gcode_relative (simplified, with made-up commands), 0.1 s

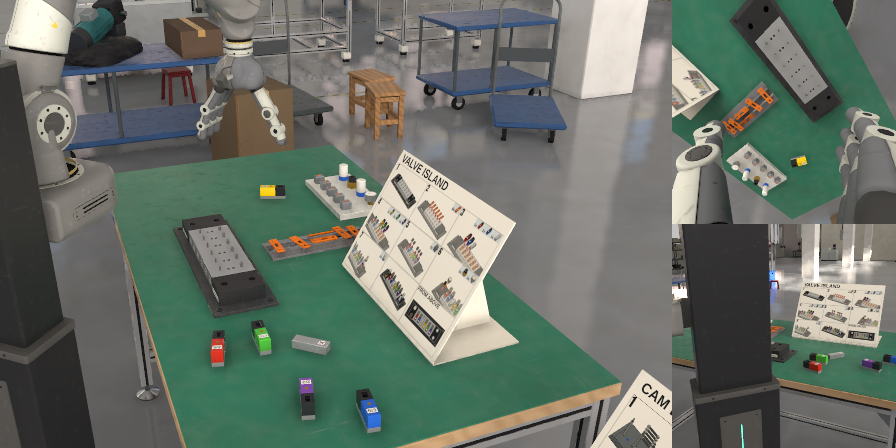R 495 -184 298, 0 0 -100, 0 100 0, 152, tips 0 -92 176, 30 90 178, 0 90 178, -30 90 178. Base. Camera -909 -943 809, 85 32 -42, 36 -93 0

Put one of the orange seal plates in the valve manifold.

M100 (base) 2.6 0.0 0.0
